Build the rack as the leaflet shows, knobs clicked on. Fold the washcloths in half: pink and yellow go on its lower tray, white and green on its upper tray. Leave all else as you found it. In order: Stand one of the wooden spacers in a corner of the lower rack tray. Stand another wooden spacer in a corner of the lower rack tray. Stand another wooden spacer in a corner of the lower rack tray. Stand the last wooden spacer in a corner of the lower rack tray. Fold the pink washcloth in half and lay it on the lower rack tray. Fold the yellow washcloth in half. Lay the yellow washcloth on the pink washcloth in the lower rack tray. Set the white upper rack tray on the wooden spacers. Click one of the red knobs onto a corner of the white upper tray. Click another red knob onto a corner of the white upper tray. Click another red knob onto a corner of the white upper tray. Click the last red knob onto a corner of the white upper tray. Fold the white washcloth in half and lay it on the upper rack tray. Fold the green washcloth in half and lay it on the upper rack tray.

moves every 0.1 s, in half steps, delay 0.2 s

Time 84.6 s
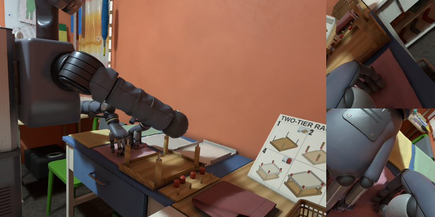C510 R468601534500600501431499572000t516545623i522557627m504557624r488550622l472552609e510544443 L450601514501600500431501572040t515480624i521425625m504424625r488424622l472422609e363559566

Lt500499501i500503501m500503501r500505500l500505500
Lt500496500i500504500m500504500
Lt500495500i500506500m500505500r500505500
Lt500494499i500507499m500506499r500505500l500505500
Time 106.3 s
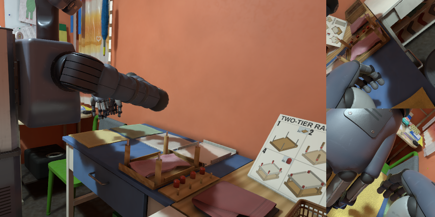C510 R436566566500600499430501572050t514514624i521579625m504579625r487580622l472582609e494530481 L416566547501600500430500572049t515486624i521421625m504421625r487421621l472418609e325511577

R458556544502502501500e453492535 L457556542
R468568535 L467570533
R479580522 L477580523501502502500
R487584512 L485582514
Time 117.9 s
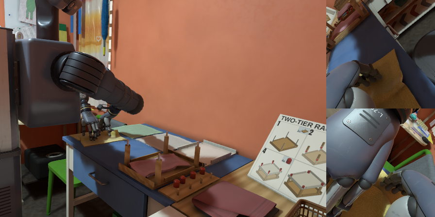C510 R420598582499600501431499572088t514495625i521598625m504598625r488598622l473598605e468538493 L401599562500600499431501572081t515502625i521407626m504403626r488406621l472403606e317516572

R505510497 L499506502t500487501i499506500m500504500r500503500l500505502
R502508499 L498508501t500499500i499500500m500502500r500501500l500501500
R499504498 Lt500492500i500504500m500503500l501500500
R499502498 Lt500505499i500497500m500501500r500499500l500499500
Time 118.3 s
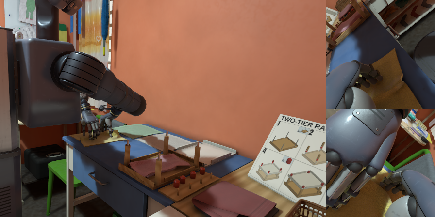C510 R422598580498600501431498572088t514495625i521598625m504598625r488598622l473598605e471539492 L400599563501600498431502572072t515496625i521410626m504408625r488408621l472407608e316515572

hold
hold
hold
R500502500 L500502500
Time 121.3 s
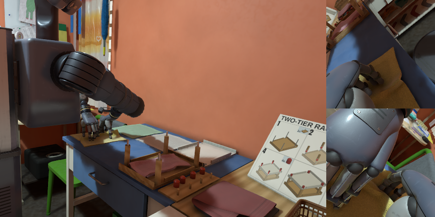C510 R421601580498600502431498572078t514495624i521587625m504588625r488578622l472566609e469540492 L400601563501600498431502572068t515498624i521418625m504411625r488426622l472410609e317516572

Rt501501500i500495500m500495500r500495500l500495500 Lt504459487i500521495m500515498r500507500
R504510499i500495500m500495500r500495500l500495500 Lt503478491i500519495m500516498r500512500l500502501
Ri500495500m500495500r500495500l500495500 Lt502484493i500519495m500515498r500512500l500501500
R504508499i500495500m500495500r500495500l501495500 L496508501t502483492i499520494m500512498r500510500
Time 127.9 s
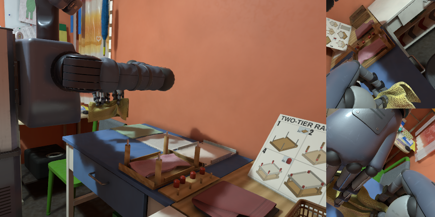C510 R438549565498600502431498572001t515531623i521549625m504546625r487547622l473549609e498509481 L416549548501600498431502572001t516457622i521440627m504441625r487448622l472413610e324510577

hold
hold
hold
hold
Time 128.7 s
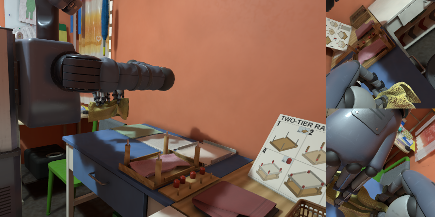C510 R438549565498600501431498572001t515531623i521549625m504546625r487547622l473549609e498509481 L417549547501600498431502572001t516457622i521440627m504441625r487448622l472413610e324510577

R510506489 L509504487499500498500
R519510478499500498500 L521508476e517498510
R527514470497500497500 L529514468
R534516462497500497500 L535516462499500498500
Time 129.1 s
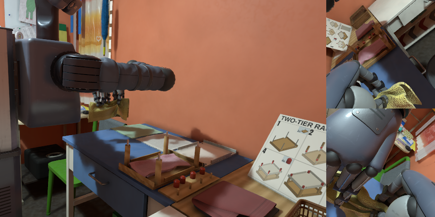C510 R438549565498600501431498572001t515531623i521549625m504546625r487547622l473549609e499510480 L417549547501600498431502572001t516457622i521440627m504441625r487448622l472413610e325510577

R536518457495500497500 L540518456497500497500
R538520457495500497500 L542520454497500497500
R538520457497500497500e529504459 L540520454497500497500
R538520457497500497500e528502457 L540520454
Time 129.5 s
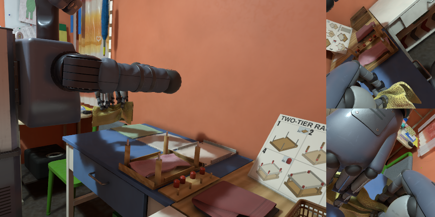C510 R446553556501600499431501572001t515531623i521549625m504546625r487547622l473549609e505511473 L425553538503600497431504572001t516457622i521440627m504441625r487448622l472413610e334511581

R538520457495498497500e526500458 L542520454499500496500
R538520455495498495500e524502459 L542520454497500497500
R538518457495500495500 L540518454497500497500
R538522457 L540520454497500497500e561514503
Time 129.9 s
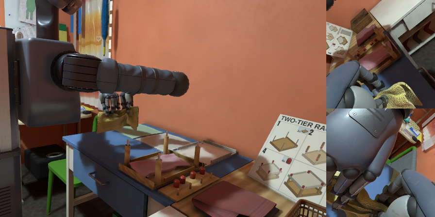C510 R455558547503600497431504572001t515531623i521548625m504546625r487547622l473549609e511512464 L434558528504600495431506572001t516457622i521440627m504441625r487448622l472413610e346515584

R538524457495500495500 L540524456497500495500e556514500
R535532460492500494500 L537532459494500493500
R530542465490500492500 L530540465494500491500
R523550476489500488500 L523550476491500488500i498530486
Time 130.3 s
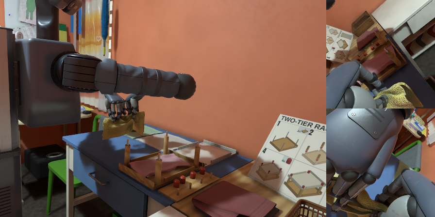C510 R463562537506600494431509572001t515531623i521548625m504546625r487547622l473549609e516513454 L444563518507600493431510572001t516457622i521440627m504441625r487448622l472413610e360519585

R517554485488500487500 L515554486486498487500
R508542492489500488500 L506542492489498490500m500512495
R503528495492500494500 L503528495494500493500
R500518500497500495500 L500518500497500495500
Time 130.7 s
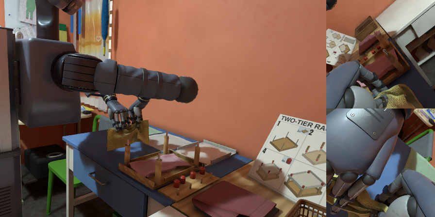C510 R469573531514598486432520571001t515531623i521548625m504545625r487547622l473549609e516516452 L450573512514598485432520571001t516457622i522440627m505440625r487448622l472413610e363528583

R497516503497500497500 L497516503497500497500t504469482
R492518508495500497500 L494518508497500495500
R488522511495500495500 L488522511495500495500m501512494
R485522514494500493500 L486522516495500495500r501502499
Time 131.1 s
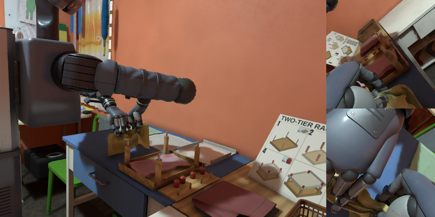C510 R470578530518597482433525570001t515531623i521548625m504545624r487547622l473549609e515517454 L450578511518597482433525570001t516457622i522440627m504441626r487449622l472413610e360531582

R484518517494500493500 L484520517494500493500
R482514517494500493500t505539481 L482516517494500493500
R480512520497500495500 L480512520495500495500
R481512522497500495500 L481512522495500495500
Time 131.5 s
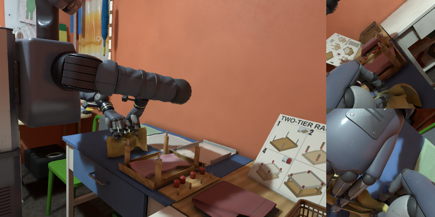C510 R467583533521595477434531569002t515530623i521548625m503546625r487547622l473549609e512518461 L447583514522595478434531569001t516456621i522440627m504440626r488449622l472413610e354533581

R480512520494500493500e477496537 L480512520495500495500
R480512520495500495500e476498535 L480512520495500495500
R480512520495500495500e476500533 L480514520495500495500
R480514520495500495500 L482514519495500495500
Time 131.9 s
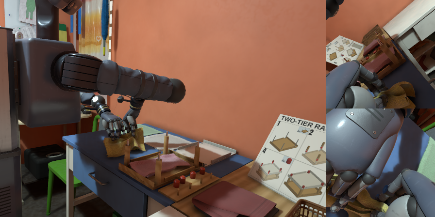C510 R463585537525593474436536568002t515530624i521548625m503546625r487547622l473549609e507519469 L443585518525593475436536568001t516456621i522440627m504440626r488449622l472413610e346534579

R480514520497500495500 L482514519495500495500
R480514520497500495500 L480514520495500495500
R482514519497500495500 L480516518495500495500
R482516519495500495500 L482516519495500495500
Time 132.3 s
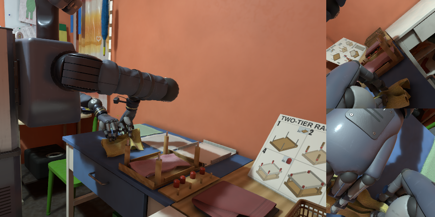C510 R459589542529591470437542566002t515530624i521548625m503546625r487547622l473549609e502519476 L439588523529591470437542566001t516456621i522440627m504440626r488449622l472413610e338535577

R482516519495500495500 L482516519495500495500
R482514519497500495500 L482516519495500495500
R482514517497500495500 L482516519495500495500i497531486
R482516517495500495500e466528521 L482516517495500495500
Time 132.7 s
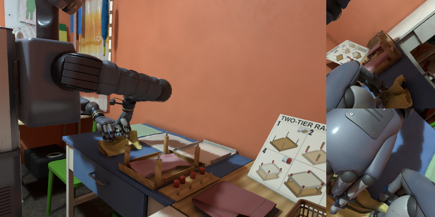C510 R455592546532589467439546564002t515530624i521548625m503546625r487547622l473549609e495521482 L435591527532589467439546564000t516456621i522440628m504440626r488449622l472413610e333537574

R482516519495498495500e463538518 L482516517e486500493
R482516519497500495500e463534518 L482516519497500497500r500501500e488498495
R482516519497500497500e463530516 L482516519497500497500
R483514515e468526512 L484514517498500499500
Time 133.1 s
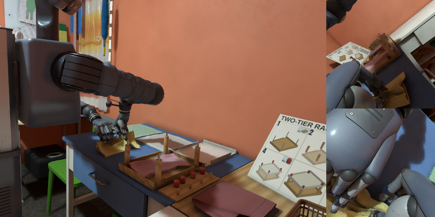C510 R451595550535586463440551562002t515530624i521548625m504546625r487547622l473549609e488526487 L431595531535586464440551562000t516455621i521440628m504440626r488449622l472413610e329538572

R485510512499500498500e475518509 L487512514
R490508509 L492508508
R495506505 L495506505500500500500
hold
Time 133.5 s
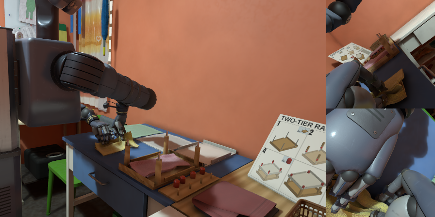C510 R447598554537585462441553561002t515530624i521548625m504546625r487547622l473549609e481532490 L427598535537585462441553561000t516455621i521439628m504440626r488449622l472413610e326538571

R501500502
L500502500
hold
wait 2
R500498500501500502500 L500500500502500501500
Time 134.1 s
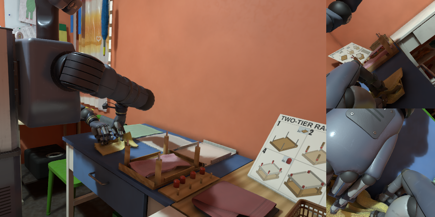C510 R446599554537585462442553561002t515530624i521548625m504546625r487547622l473549609e479532490 L427599535537585462441553561000t516455621i521439628m504440626r488449622l472413610e326538571

R500498500503500503500t504534485i498483491m501494496r500503500l499503501 Lt504476487i498527489m500510495r500499499l500502500
R500498500t501518495i499499498m501506500r500511501l498510501 L501500502502500501500t501494497i499511495m500502497r499492500l501509501
R498498501t500501500i500514501m500513500r500514500l499517501 L499498502t499513503i499497498m500495499r500490500l501515500
R498496501t500496501i500516500m500518501r500515500l501518500 L499496502t499517503i499492499m500494499r500488500l500512499
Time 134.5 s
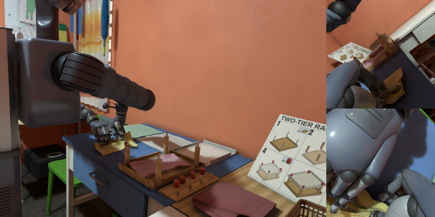C510 R446599555536586463441551562002t515530624i521549625m503546624r487549622l472550609e480532490 L427599535536585463441552562001t516456621i522439628m504440626r488448622l472415611e326538571

R499494502t500493501i500514499m501517500r500511499l501510499 L498496501t499518503i500494498m500495500l500506498
Rt500494501i500510499m501510500l501504499 L500496500t500511501r500494499l500502498
R498496501t500498500i500503500m501503500l500501500 L500494500t500504500i500498499m500498500r500496500l500500499
R497492503501500502500t500492500i500507500m500507500r500509500l500509500 L497492503501500502500t500507500i500492500m500492500r500491500l500493499
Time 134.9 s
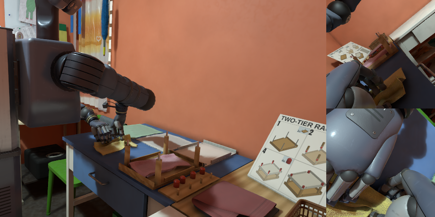C510 R446598555536586463441551562024t515527624i521567625m504567625r487566622l472568609e480532490 L426598536536586463441552562024t515473624i521433626m504433625r487435622l472430610e326537571

R495490505502500501500t500493500i500505500 L495490505503500503500m500493500r500492500
R493488506502500501500 L493488506t500505500i500495500
R491484506t500497500i500502500m500503500r500503500l501503500 L491484506i500498500m500498500r500497500l500497500
R492480508503500503500t500498500i500502500l501502500 L492480508503500503500t500502500i500498500m500498500r500498500l500498500
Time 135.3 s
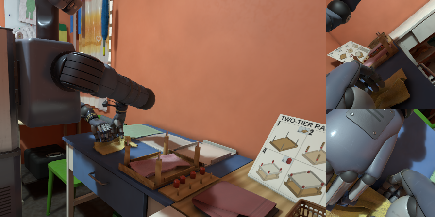C510 R445597556535586464440550563037t515521624i521573625m504573625r487573622l472575609e480531490 L426597537535587464440550563037t515479625i521427625m504427625r487427622l472425609e325536571

R490474509506500507500t500496500i500504500m500503500r500503500l500504500 L492476508506500507500t500503500i500497500m500496500r500496500l500497500
R490462511511500512500t500496500m500503500r500503500 L490462511511500512500t500504500i500496500m500496500r500496500l500496500
R489450513517500516500i500503500m500503500r500503500l500503500 L487450514517500516500t500504500m500497500
R492448508522500519500t500498500 L490448509520500520500r500498500
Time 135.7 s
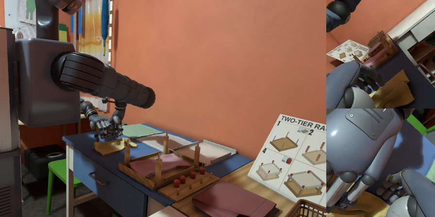C510 R443592558533588466439547564043t515518624i521576625m504576625r487576622l473579609e480530491 L424592539533588466439547564043t515482624i521424625m504424625r487423622l472422609e323532572

R495452503524500523500e548488471 L495450503522500521500m500499500
R499456502524500523500e551482466 L498454501524500523500
R501458502523500523500e543494466 L500458500525500524500
R500462500520500522500 L500462500520500522500
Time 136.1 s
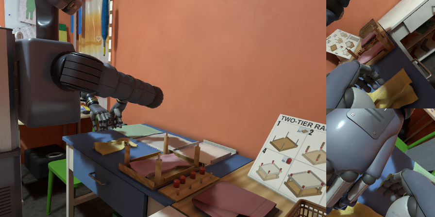C510 R441580561517597483433524570049t515515624i521579625m504579625r487579621l473582609e488528486 L421580541518597482433525570049t515486624i521421625m504421625r487420622l472418609e322523574

R500468500517500518500 L499468502517500518500
R500478500514500513500 L499478502514500513500
R498488501508500508500 L500486500508500508500
hold
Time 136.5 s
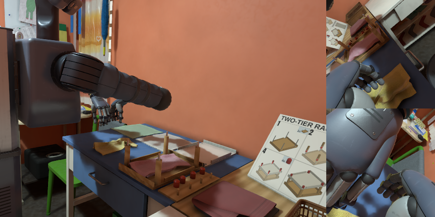C510 R440573561504600496431505572050t515514624i521579625m504579625r487579621l473582609e496528479 L420574542504600496431505572050t515486624i521421625m504421625r487420622l472418609e326521577

R500498500 L500498500
hold
hold
R503504497500496500500 L503504495
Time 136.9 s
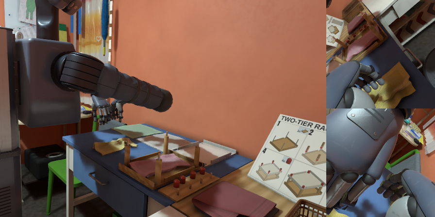C510 R440572561500600500431500572050t515514624i521579625m504579625r487579621l473582609e497530477 L420572543500600500431500572050t515486624i521421625m504421625r487420622l472418609e328520577

R509512494501490502500 L508512490t500499500m500501500r500501500
R516522490501482502500 L516522483500498500500
R523530486501476502500t500502500r500499500l500499500 L525532477l500501500e529516509
R525534483501472502500t500501500i500499500m500499500 L526536473499498498500i500501500
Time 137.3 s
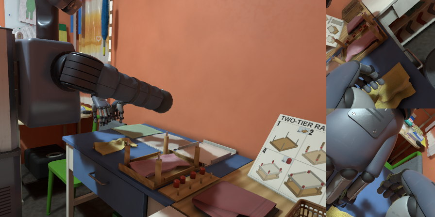C510 R441573560500600500427499568050t515514624i521579625m504579625r487579621l473582609e498531476 L421574541500600500431500572049t515486624i521421625m504421625r487420622l472418609e329521578

R525536483500470500500t500501500i500500501m500500501l500499500 L526534473499498498500t500499500i500500501r500501500
R523538484500470500500t501505499i500498500m500499500 L523536476t501495500i500502500m500502500
R523540484501472502500t500501500i500499500l500499500 L521538478500498500500t500499500i500501500m500501500l500501500
R523546486501474502500m500499500 L520544480
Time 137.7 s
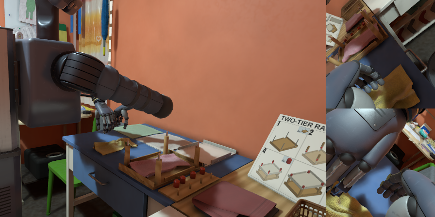C510 R446580557499600500415499553048t515516624i521579625m504579625r487579622l472581609e498535474 L426580536501600500430501571048t515485624i521421625m504421625r487421622l472419609e336526579

R520548489500478500500m500499500 L518546483499498498500
R510548491500486500500 L510546489
R503542495 L503542495
R500530500 L500530500
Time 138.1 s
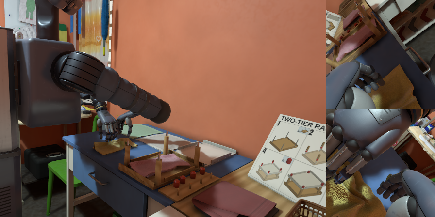C510 R451591554498600500406498535046t515517624i521577625m504578625r487578622l472580609e496540473 L431591531501600499429501570046t515484624i521423625m504423625r487422622l472420609e342532579

R500518500 L500518500
R500510500
hold
L500500500
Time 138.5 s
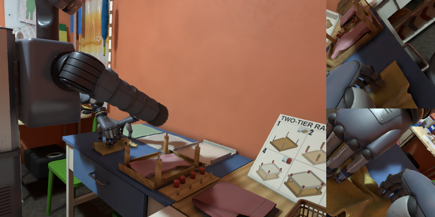C510 R451597554497600500406498533046t515517624i521577625m504577625r487578622l472580609e494543473 L431597531501600499429501570046t515484624i521423625m504423625r487422622l472420609e343535578

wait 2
R500500500 L500502500
R500502500 L500504500
R500504500 L499506498
R500504500
R499504498 L500504500
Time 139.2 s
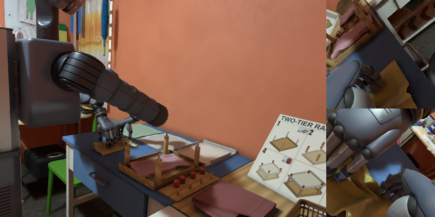C510 R451598554498600500406498534046t515517624i521577625m504577625r487578622l472580609e494544473 L431598531501600499429501570046t515484624i521423625m504423625r487422622l472420609e343536578

R499504498 L500506500
R500504500 L500506500
L500504500
R500502500 L500504500
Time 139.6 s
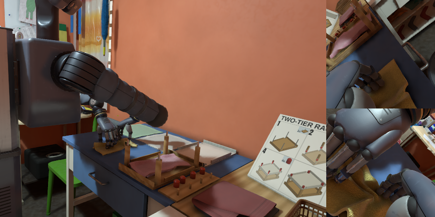C510 R451599554498600500406498534046t515517624i521577625m504577625r487578622l472580609e494544472 L431599531501600499429501570046t515484624i521423625m504423625r487422622l472420609e343536578

R500504500t500497500i500502500m500503500r501502500l500502500 L500506500t500502500i500498500m500498500r500499500l500498500
R502504499 L501506498
R504502499t500496500i500504500m500506500r501505500l500504500 Lt500504500i500496500m500496500r500497500l500497500
R506504498t500496500 L503504497i500496500m500495500
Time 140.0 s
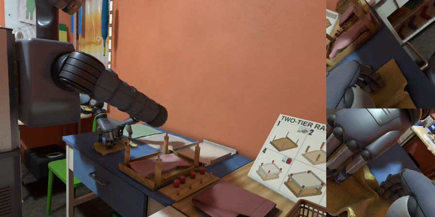C510 R451599554498600501406497534047t515516624i521578625m504577625r487578621l472580609e493544473 L431600531501600499429501570046t515484624i521422625m504423625r487422622l472420609e343536578

R506504498t500495500i500504500m500506500r500505500l500503500 L503504497t501505500i500494500m500494500r500496500l500497500
R506502498t500494500i500503500m500505500r499505500l500503500 L503504497t501505500i500494500m500494501
R506504498t501493500i500504500m500506500r499506500l500503500 Lt501506500i500493500m501494501r500496500l501497500
R506504498t501493500i500503500m499506501r499506500l501501500 L503504497t501506500i500493500
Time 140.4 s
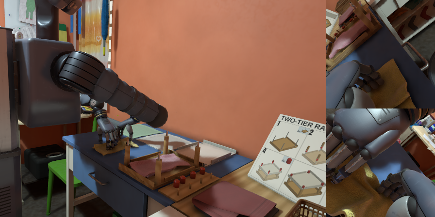C510 R452599554497600501406497534055t515512624i521582625m504583625r488583621l472585609e494544472 L432600531501600499429501570053t515487624i521420625m504418625r487419622l472416609e343537578

R506502498t501493500i500504500m499506501r500503500l500504500 Lt501507500i500493500m500495500r500497500l501500501
R506504498t500492500i500504500m499506501l500503500 L503504497t501507500l500499500
R504504499t500492499i500505500m500507500r500501500l500505499 Lt501508500i499496500r500497500l500496500
R504504499t500493499 L501502498i500499500m500501500
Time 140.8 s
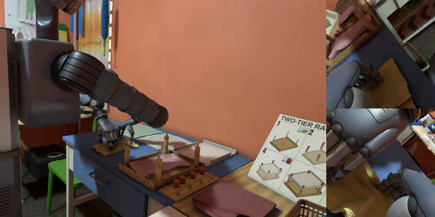C510 R453599553497600501406497534067t515506624i521586625m504589625r487590621l473588609e494544472 L432600530501600499429501570064t515491624i521412625m505413626r487415622l473413609e344537578

R504504499t500493499i500505500m500507500r500504500l500504499 L502504499t501508499m500499500r500496500l500496499
R506504498t500494500i500504500m499505500r500503500 L502504499i500501500
R506504498t500493500i500506500m499506500r500504500l500504498 L501504498t501507499i500499500m500497500r500497500l500497499
R504504499t500495500 L501504498t500505500i500499500m500498500
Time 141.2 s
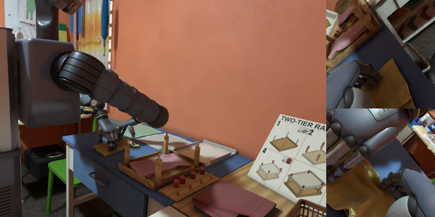C510 R454600553497600501406497534079t515499624i521591625m504594625r487592621l472593608e495545471 L433600529501600499429501570071t515497624i521409625m504411626r487411622l473409609e345538578

R504504499i500504500 L502502499
Rt500504501i500498500m500499500r500496500l499499501 L502502499t500502500
Rt500514501i500492500m500496500 Lt500501500
R502502499t500523501i499487501m500493500 Lt500499500m500499500
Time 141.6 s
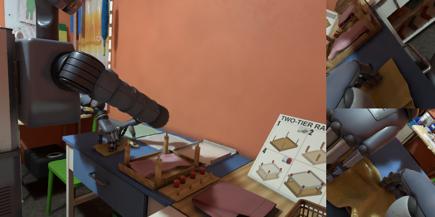C510 R455600552498600501406497534088t515495624i521597625m504599625r487595621l473593608e495545471 L434600529501600499429501570077t515502624i521409625m504409625r487409622l473407608e346538578

Rt501528500i499487501m500492500
Rt501518499m500494500r500497500l500498501 Lt500498500
Rt501508499i500494499m500495500r500494500l501495501 Lt500497501m500498500
Rt500503499i500494499m500493500r500489500l501490501 Lt500496501
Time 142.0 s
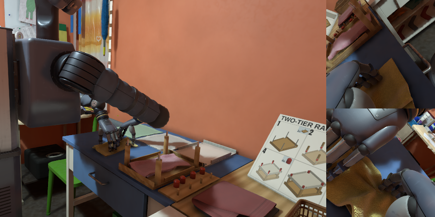C510 R455600552498600501406498534069t515507625i521588626m504594625r487591621l472592608e495544471 L434600529501600500429501570077t516502624i521409625m504409625r487409622l473407608e346539578

Rt500501499i501494499m500493500r500489500l500490500 Lt499496501
Rt500501499m500494500r500491500l500492500 Lt499497500
Rm500495500r500494500l500495500 Lt500494501i500503501m500501500r500505500l500506502
Ri500497500r500496500 Lt500489501i500506501m500503500
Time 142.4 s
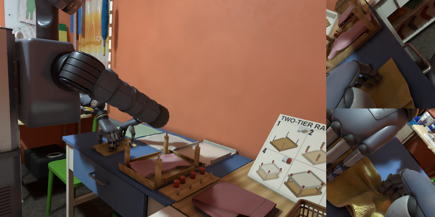C510 R455600552498600501406498534050t515517624i521580625m504585625r487581621l473582609e495544471 L434600529501600500429501570077t516501624i521409625m504408625r487409622l473407608e346538578

Rt500501500m500497500l500497500 Lt500485501i500508500m500504500
Rr500498500 Lt500483501i500507500m500504500r500502500l500501500
Rt500501500 Lt500486500m500503500r500502500l500501500
Rl500499500 Lt500491500i500502500m500503500r500503500l500502500
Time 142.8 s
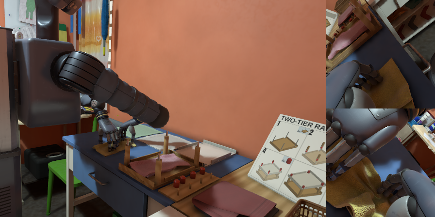C510 R455600552498600501406498534048t515516624i521578625m504581625r488575621l473577609e495545471 L433600529501600500429501570071t515498625i521413626m504410625r487413622l473412610e346538578

Rt500501500r500499500 Lt500495500r500503500l500503500
Lm500502500r500504500l500503500
Ri500499500 Lt500497500
L502504499501500504500t500498500i500499500m500499500r501500500l500499500
L501504498504500507500t500502500i500495500m500497500r500494500l500494499
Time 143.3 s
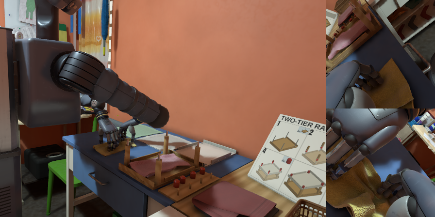C510 R455600552498600501406498534048t515516624i521577625m504580625r488573621l473575609e495545471 L434600529501600500429501570062t515493625i521417626m504414625r487417622l473416610e346538578

L501504498503500505500t500505500i500492500m500495500r500490500l500493499
Li500492500m500494500r500491500l500492498
Lt500505499i500491499m500494500
L502504499i500490499m500494500
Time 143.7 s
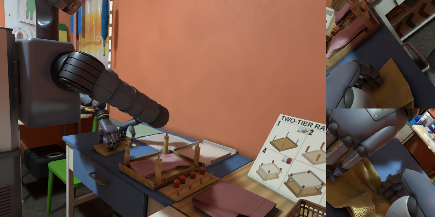C510 R455600552498600501406498534048t515516624i521577625m504580625r488573621l473575609e495545471 L434600529497600502429497570065t515494625i521416626m504413625r488413622l472411609e348539578

Rm500499500 Lt500503499i501490499m500494500
Rl500499500 Lt500503499i501491499m500493500r500498500l500499500
L503504497t500502500i501492499m500492500l500498499
Li500493499r500498500
